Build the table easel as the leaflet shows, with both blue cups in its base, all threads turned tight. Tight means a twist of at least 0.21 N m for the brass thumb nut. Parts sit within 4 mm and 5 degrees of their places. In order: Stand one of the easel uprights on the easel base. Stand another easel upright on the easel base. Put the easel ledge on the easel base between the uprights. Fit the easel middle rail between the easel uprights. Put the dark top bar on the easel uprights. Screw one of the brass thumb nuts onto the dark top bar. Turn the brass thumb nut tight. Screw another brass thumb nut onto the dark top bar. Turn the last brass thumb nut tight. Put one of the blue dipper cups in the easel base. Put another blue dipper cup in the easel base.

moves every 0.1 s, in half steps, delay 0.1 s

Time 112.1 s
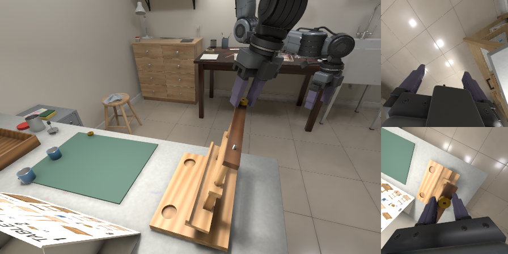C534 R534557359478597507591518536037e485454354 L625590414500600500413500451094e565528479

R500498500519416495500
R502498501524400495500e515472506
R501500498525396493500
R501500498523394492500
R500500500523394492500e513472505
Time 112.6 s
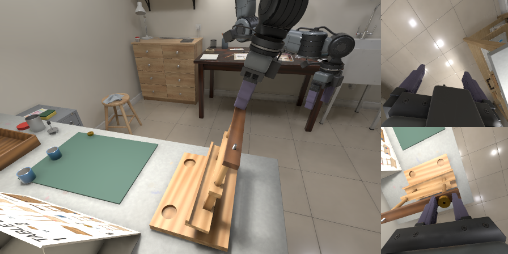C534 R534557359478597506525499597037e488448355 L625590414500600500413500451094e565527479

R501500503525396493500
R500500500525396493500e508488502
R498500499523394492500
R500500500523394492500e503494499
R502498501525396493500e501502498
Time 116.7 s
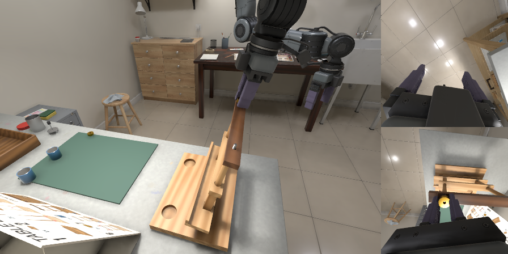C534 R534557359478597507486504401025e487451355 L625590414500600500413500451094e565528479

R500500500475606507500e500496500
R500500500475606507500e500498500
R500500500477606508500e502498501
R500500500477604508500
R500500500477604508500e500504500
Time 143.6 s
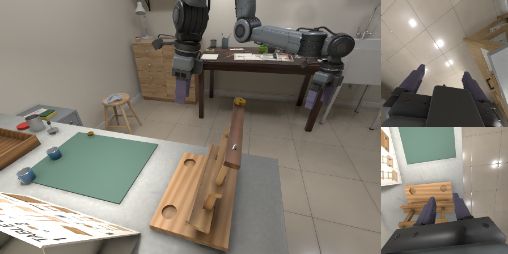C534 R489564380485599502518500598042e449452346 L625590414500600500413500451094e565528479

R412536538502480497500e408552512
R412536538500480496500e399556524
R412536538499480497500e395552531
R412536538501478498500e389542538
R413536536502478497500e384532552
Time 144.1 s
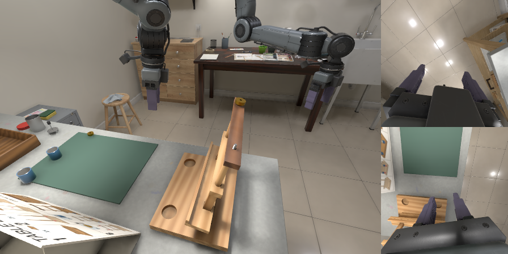C534 R467573390488599501500499600042e427464350 L625590414500600500413500451094e565528479

R413534536500480496500e381518561
R410534537500480496500e383502569
R412536538502478497500e394490571
R412536538502478497500e406482573
R415536537500480496500e416476572
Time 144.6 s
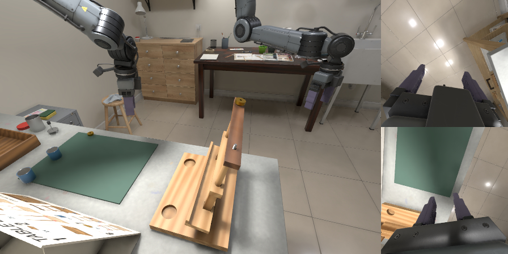C534 R440584402491600500477498597042e391467371 L625590414500600500413500451094e565528479

R412534538500480496500e435474562
R412534538500478496500e451476550
R413534536501478494500
R413536536501478494500
R415536537500478496500
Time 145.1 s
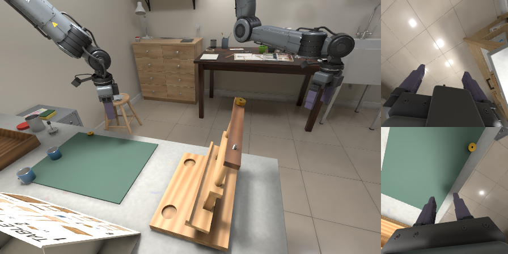C534 R415594412495600500458498591042e379462384 L625590414500600500413500451094e565528479

R414534539500478496500e488508521
R414534539500480496500e491514520
R411534539502480497500e497524517
R416536535502478497500e499530518
R418536536500480496500
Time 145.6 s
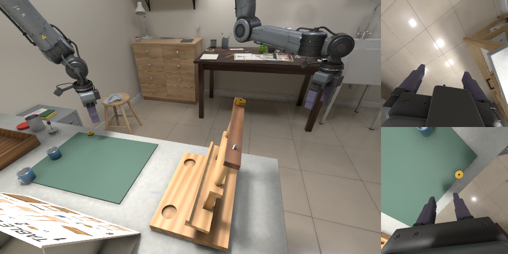C534 R390604423498600500440499580042e377467389 L625590414500600500413500451094e565528479

R431540532499484497500
R449546522501488498500
R475544511
R494536503
R500520500
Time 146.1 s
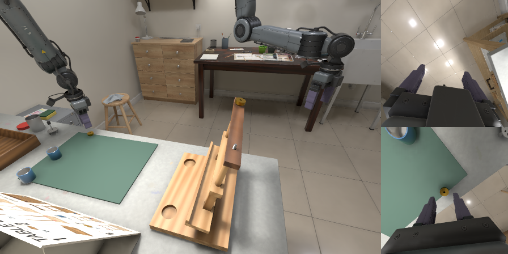C534 R379615428500600500433500575042e380478392 L625590414500600500413500451094e565528479

hold
hold
hold
R500508500
R500518500
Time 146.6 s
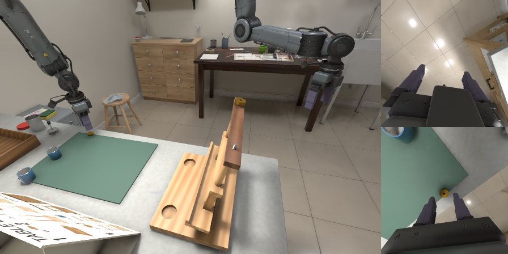C534 R379616428500600500434500575042e381480393 L625590414500600500413500451094e565528479

R500528500500498500500
R500534500
R502534501
R500532500
R499524497
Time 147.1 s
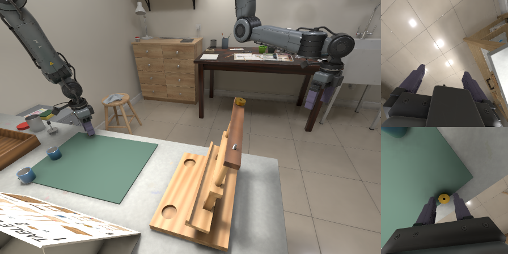C534 R379625428500600500433500574042e384487395 L625590414500600500413500451094e565528479

R501514498
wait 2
R499500502
hold
R500500500500500500492
hold
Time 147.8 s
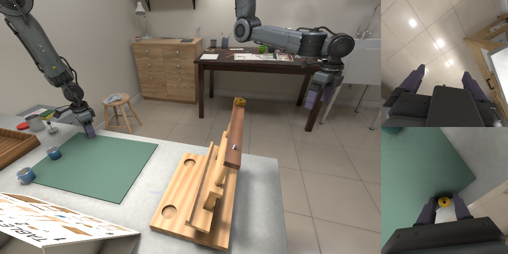C534 R379627428500600500433500574042e385489396 L625590414500600500413500451094e565528479

hold
hold
R500500500500500500492
hold
R500500500500500500492
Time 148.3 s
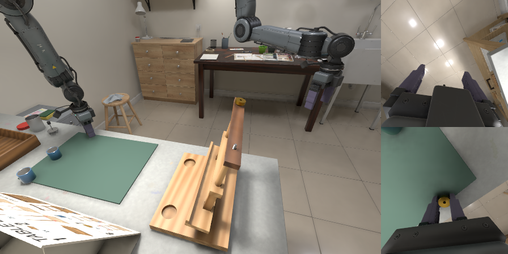C534 R379627428500600500433500574027e385489396 L625590414500600500413500451094e565528479

hold
R500496500500500500492
R500482500
R504466497500498500500
R520458484500488500500
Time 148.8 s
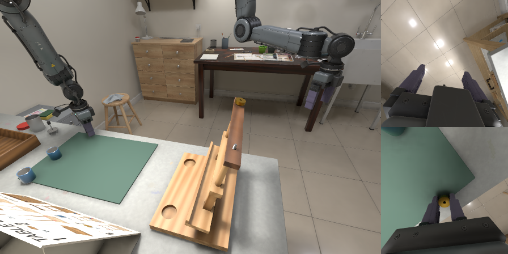C534 R379623428500600500432500574027e383485394 L625590414500600500413500451094e565528479

R543456469502476501500
R558460459504470500500
R562462455504466500500
R561464456503464499500
R561464456503464499500
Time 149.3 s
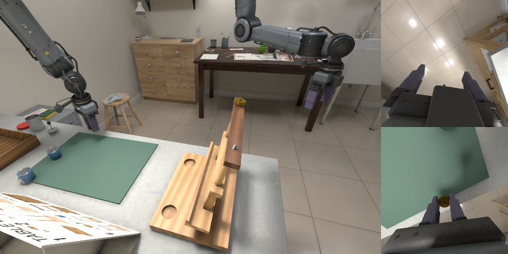C534 R394612417499600502414498551027e381472387 L625590414500600500413500451094e565528479

R564464456504464500500
R565462454504464500500
R562462455504466500500
R561464456503466502500
R564464456504464500500
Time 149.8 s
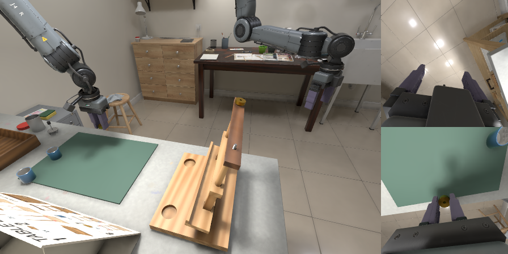C534 R411601405497600505402496519027e380464383 L625590414500600500413500451094e565528479

R565464454504464500500e512490479
R562464455503464502500
R562464455504466500500
R561464456504466500500
R562464455503464502500
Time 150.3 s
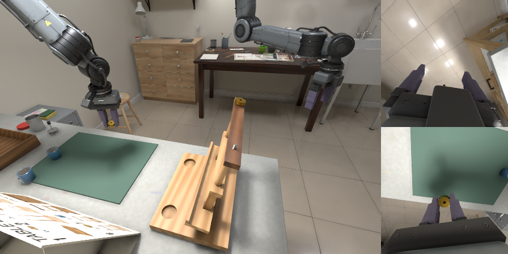C534 R429591392494600508401496484027e384463378 L625590414500600500413500451094e565528479

R565462454503464502500
R563462453504466500500
R562464455504464500500
R564464456503464502500
R564464456503466502500
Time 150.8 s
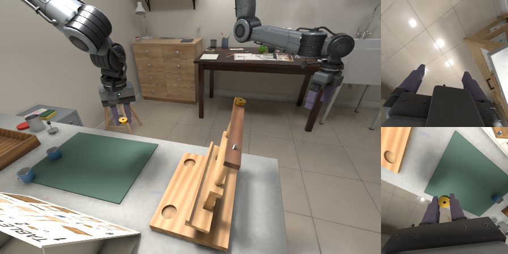C534 R445581380491599508411496454027e391465371 L625590414500600500413500451094e565528479

R562464455504466500500e553500459
R561462454504464500500
R561462452502464501500
R564464456502464501500
R564464456504464500500
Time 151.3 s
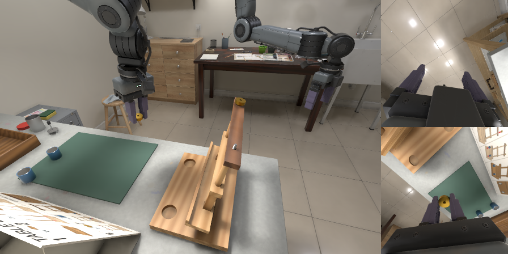C534 R462571367488599508432497426027e406466360 L625590414500600500413500451094e565527479

R563462453504464500500e570476461
R562464455503466502500e577452456
R563462453503466502500e582446461
R563464453504464500500e579444469
R561466452504464500500e577452477
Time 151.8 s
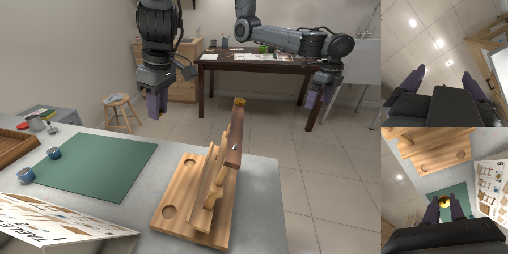C534 R480560354484599507462500408027e425458349 L625590414500600500413500451094e565527479

R562468450504466500500e565468486
R562472450504466500500e568476490
R561474449504464500500e575464494 Le500500500
R563476446506464501500e577466498
R562480443507466499500e577480502 Le499498497
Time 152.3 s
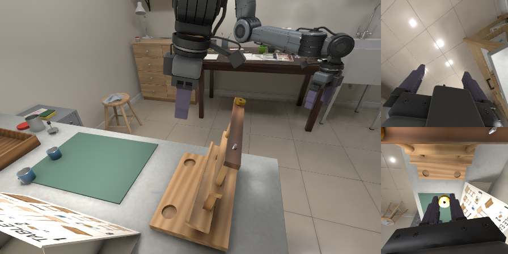C534 R499552338482598506499506400027e451445345 L625590414500600500413500451094e565529479

R561484445507466499500
R563484441507466499500
R560488442506464501500
R559486444506464501500
R556488445506468501500
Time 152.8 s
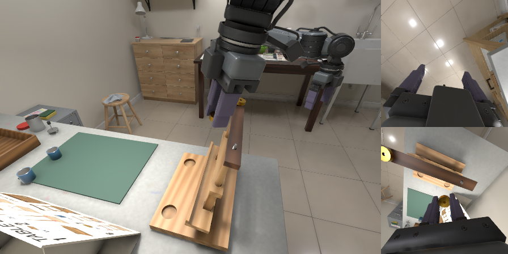C534 R516547322479597507532514406027e475444349 L625590414500600500413500451094e565528479

R551494451504472500500
R530504471503482499500
R508514491500492500500
R497514496500498500500
hold
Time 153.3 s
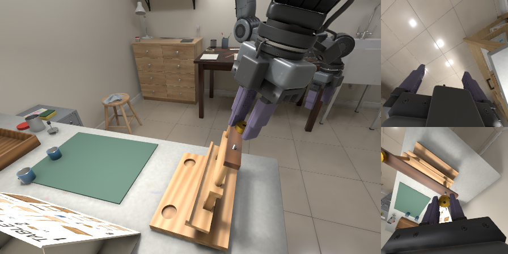C534 R523549315478597507545516412027e488449355 L625590414500600500413500451094e565528479

R500502500
hold
hold
hold
R500502500
R498508499
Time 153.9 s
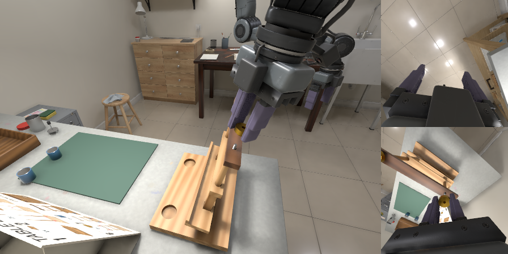C534 R523549315478597507545516412027e488449355 L625590414500600500413500451094e565528479

R496514500
R495518502
R495520502
R496520500
R497516501
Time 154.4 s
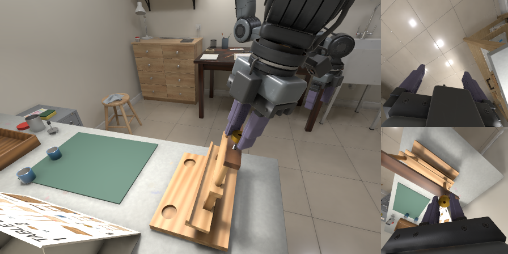C534 R521554316478597507545516412027e488453355 L625590414500600500413500451094e565528479

R499510502
R498506499
R498504499
hold
hold
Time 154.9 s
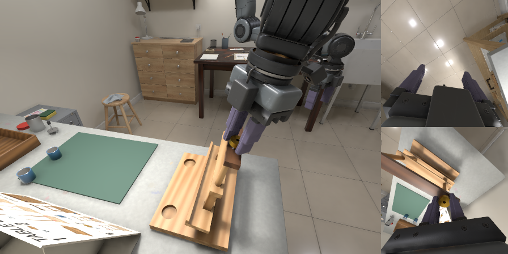C534 R521556316478597507545516412027e488454355 L625590414500600500413500451094e565528479

hold
R500502500
R498506499
hold
R499502502498506499500
R499504502489544503500
R500504500481586505500
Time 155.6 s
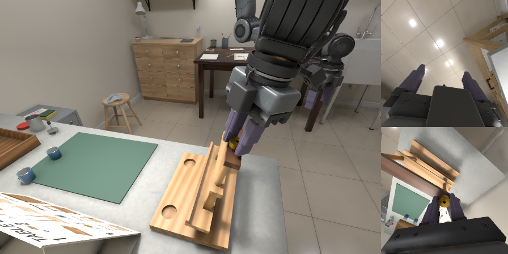C534 R521557316478597507543516411027e487454355 L625590414500600500413500451094e565528479

R500504500476602505500
R497504501475604507500
R497504501477606508500e503512504
R500504500477606508500
R499504502475606507500e501504498
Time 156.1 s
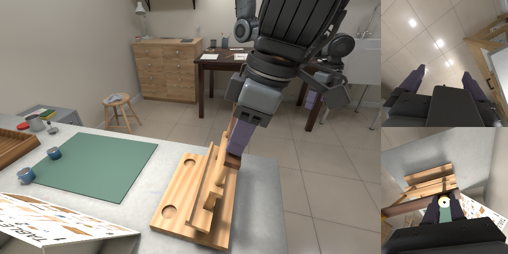C534 R521557316478597507446494416027e487459356 L625590414500600500413500451094e565528479

R499502502475606507500e497498496
R497502501475606507500e497498496
R500504500475606507500e500500500
R500504500476606505500
R499504502475606507500e500502500
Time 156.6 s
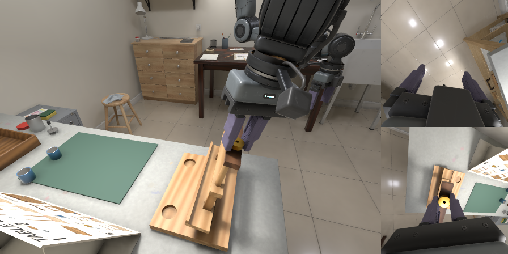C534 R521557316478597506403478505027e487459356 L625590414500600500413500451094e565528479

R497502501477606508500e503494502
R497502501478606506500
R497502501475606507500e499504497
R500502500477604508500e503500504
R500504500477604508500e504500505
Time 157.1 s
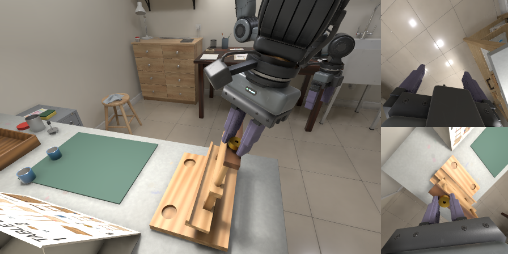C534 R521557316478597506457485589027e487458356 L625590414500600500413500451094e565528479

R499502502475606507500
R499502502475606507500e498500499
R498502499478606506500
R500504500475606507500e502500501
R499502502475604507500e497494496
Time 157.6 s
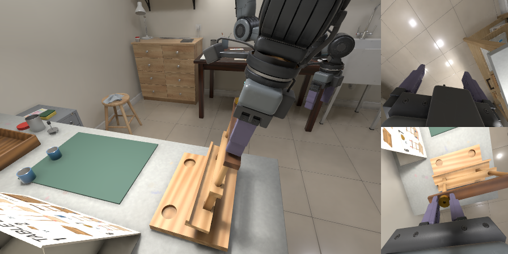C534 R521557316478597507546504589027e487459356 L625590414500600500413500451094e565528479

R499502502477604508500
R497502501478606506500e501504498
R499502502475606507500
R499502502478598506500
R500502500486560504500
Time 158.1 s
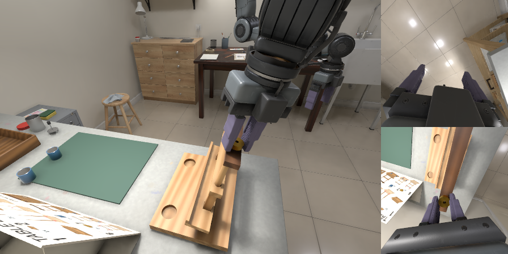C534 R521557316478597506597522496027e487460356 L625590414500600500413500451094e565528479

hold
R500502500500502500500
hold
hold
R497502501500500500510
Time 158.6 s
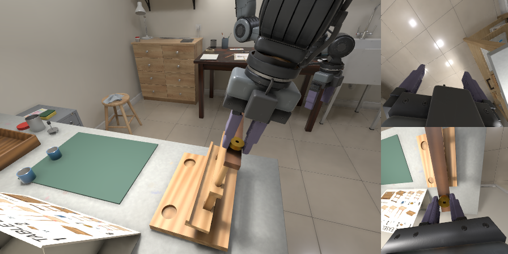C534 R521557316478597507595523478027e488461357 L625590414500600500413500451094e565528479

hold
hold
R500504500
hold
R500500500
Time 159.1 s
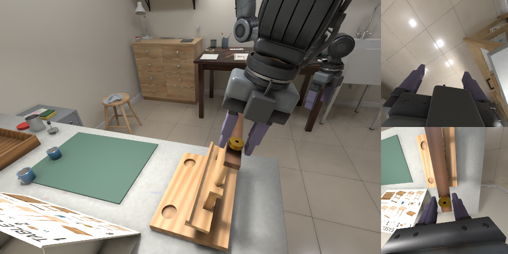C534 R521558316478597507595523478037e487461357 L625590414500600500413500451094e565528479

R501498498501492498500
R500498500509454496500
R500498500519414495500e499482497
R500500500524398495500
R502500501525394493500
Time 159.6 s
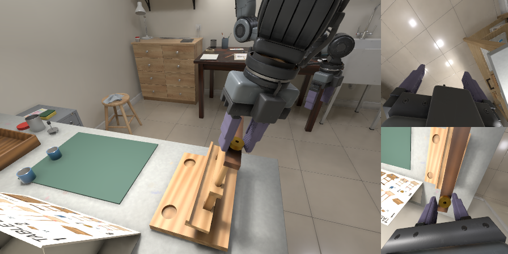C534 R521557316478597506592519533037e487458356 L625590414500600500413500451094e565528479

R500500500525396493500
R498500499523396492500e498474495
R500500500523394492500
R500500500525394493500
R502500501525396493500e503500502
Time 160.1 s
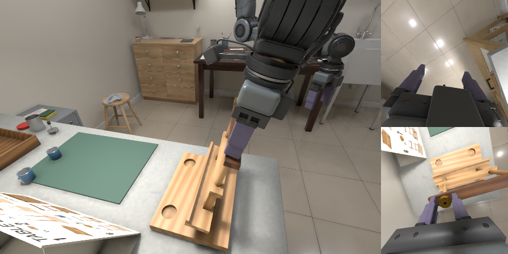C534 R521557316478597507519497598037e488453356 L625590414500600500413500451094e565528479

R502498501523396492500e497504496
R497500501523396492500
R500500500523394492500e501500498
R500500500524394495500
R500500500524396495500e503502504
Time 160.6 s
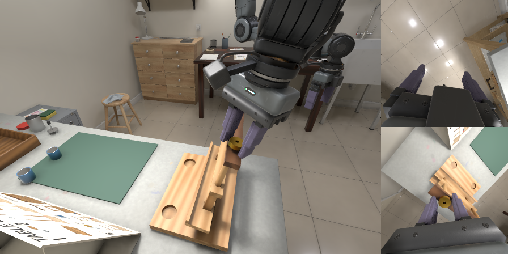C534 R521557316478597507427479565037e488453356 L625590414500600500413500451094e565527478

R502498501523396492500e496502495
R498500499523396492500e495500497
R501500498525394493500e503500504
R500502500525394493500e502504501
R500498500523394492500e497500496
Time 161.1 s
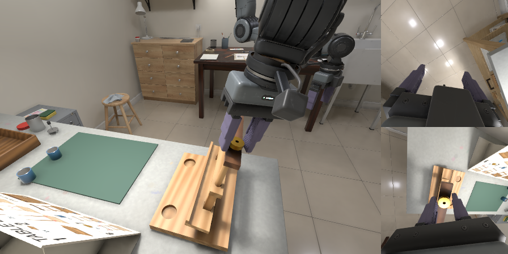C534 R521557316478597507405480477037e488453355 L625590414500600500413500451094e565528479

R500498500523396492500e497500498
R500502500525396493500
R499502502525394493500e500502500
R500498500523394492500
R498500499525396493500e501500503
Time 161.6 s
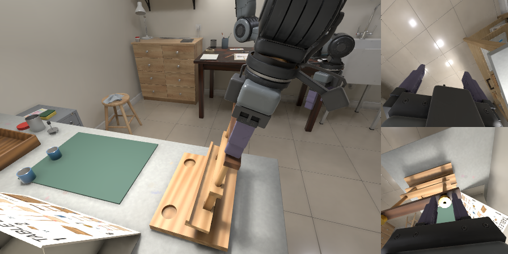C534 R521557316478597507480502402037e487452355 L625590414500600500413500451094e565528479

R500498500525396493500e502506501
R501502503522402494500
R500500500514440496500e501498503
R500498500505480498500
hold
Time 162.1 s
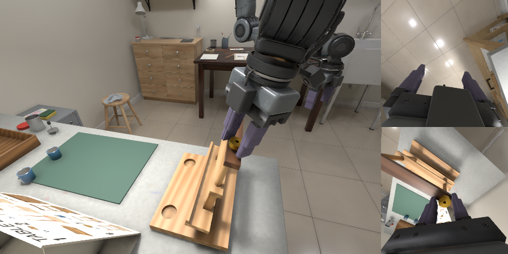C534 R521557316478597507545517412037e488453355 L625590414500600500413500451094e565527479

hold
R500500500500500500492
hold
hold
hold
R500500500500500500492
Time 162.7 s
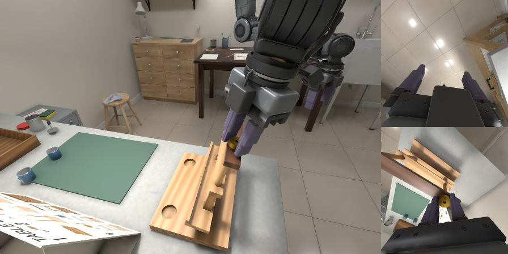C534 R521557316478597507545517412029e488453355 L625590414500600500413500451094e565527479

hold
R500500500497508501500
R502500501489546503500
R502500501481586505492
R500500500477602508500
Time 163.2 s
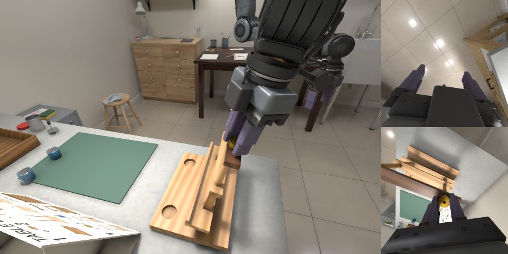C534 R521557316478597507512510401027e487455355 L625590414500600500413500451094e565527479

R500500500477604508500
R500500500475604507500
R500500500475604507500
R498500499477606508500e501504503
R498500499477606508500
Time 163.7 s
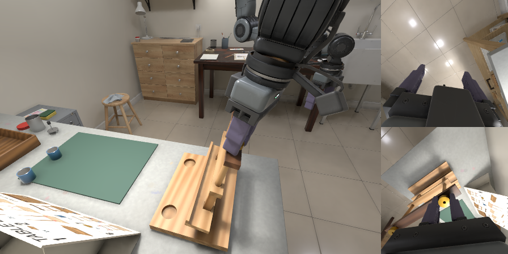C534 R521557316478597507423487438027e487459356 L625590414500600500413500451094e565528479

R500500500475604507500e497498496
R500500500475604507500e497494496
R500500500477604508500e501498503
R500500500477606508500e503500502
R500500500477606508500
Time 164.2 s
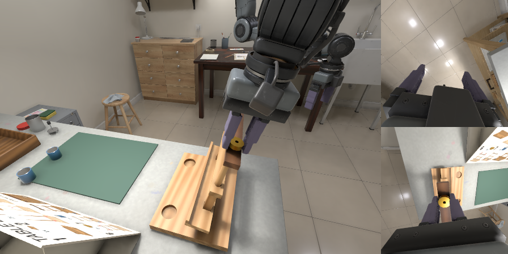C534 R521557316478597507409477536027e487458356 L625590414500600500413500451094e565527479

R500500500477606508500e502500501
R500500500477606508500
R497500501477604508500e498498499
R497500501477606508500
R499500502477606508500e502498501
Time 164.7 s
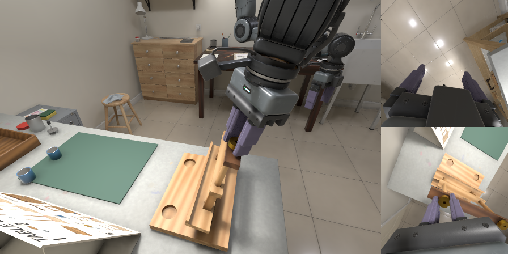C534 R521557316479597507486490599027e487459356 L625590414500600500413500451094e565527479

R499500502477604508500e503494499
R499500502477604508500
R500500500477606508500e503502504
R500500500477606508500e503494502
R500500500477606508500
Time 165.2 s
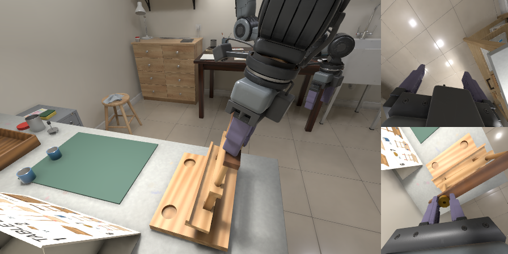C534 R521557316478597507570511571027e487459356 L625590414500600500413500451094e565527479

R499500502475606507500e497504496
R499500502475606507500
R500500500478598506500
R500500500486560504500
hold
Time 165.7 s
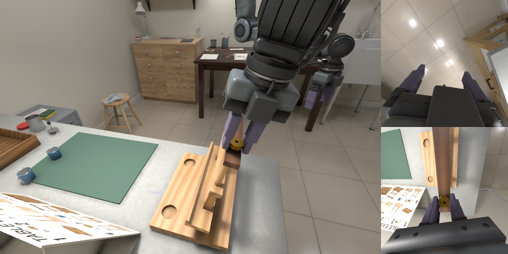C534 R521557316478597506595523479027e487461356 L625590414500600500413500451094e565528479

R500500500500502500500
hold
hold
R500500500500500500510
hold
hold
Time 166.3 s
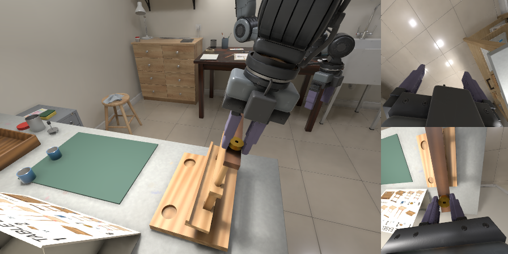C534 R521557316478597507595523479027e487461356 L625590414500600500413500451094e565528479

hold
R500500500503494499500
R500500500511456497500
R500500500519414495500
R500498500522398494500e498478495
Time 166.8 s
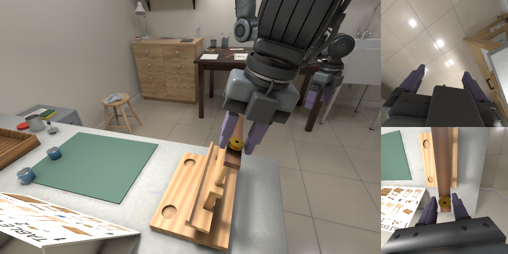C534 R521557316478597507598522503037e487460356 L625590414500600500413500451094e565528479

R500500500523396492500
R498500499525396493500
R500500500525396493500
R502500501523394492500
R499500502523396492500
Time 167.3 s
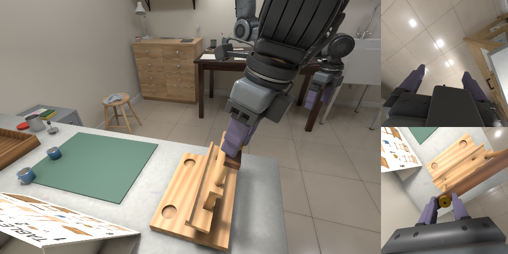C534 R521557316478597507557507582037e488456356 L625590414500600500413500451094e565528479

R498498499525396493500
R500500500525394493500e503498502
R502500501523394492500
R500500500523396492500e498500499
R501498498523396492500e501504498
